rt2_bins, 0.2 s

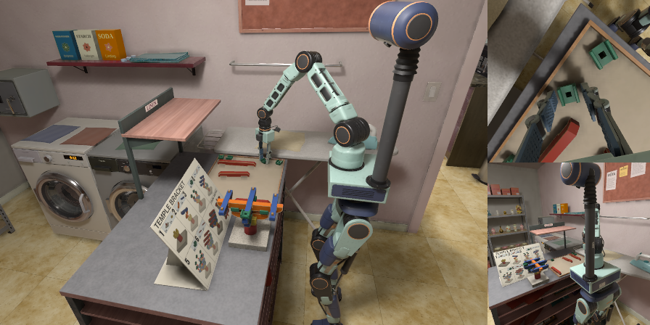R 439 -263 33, 1 0 -100, -80 60 -1, 46. Base. Camera 182 1160 844, 22 -84 -50, -97 -24 -3

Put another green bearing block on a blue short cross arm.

0 128 128 128 128 128 128 213 128 128 128
